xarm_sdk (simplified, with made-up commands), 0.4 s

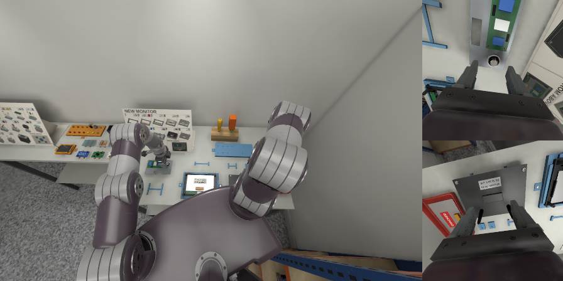R 163 -327 118, 0 0 -100, 44 90 0, 76. L 494 54 64, 0 0 -100, 90 -44 0, 62. Base. Camera 7 -31 929, 50 -23 -84, -41 -91 0
right.set_servo_cartesian([163.4, -327.0, 117.6, 179.9, 0.1, 153.7])
right.set_gripper_position(689)
left.set_servo_cartesian([493.7, 54.3, 64.0, 179.8, 0.1, 64.1])
left.set_gripper_position(563)
base.move(0.0, 0.0, 0.0)

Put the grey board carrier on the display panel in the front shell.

right.set_servo_cartesian([163.4, -327.1, 117.6, 179.9, 0.1, 153.7])
left.set_servo_cartesian([494.9, 54.3, 60.5, 179.8, 0.1, 63.9])
base.move(0.2, 0.0, 0.0)
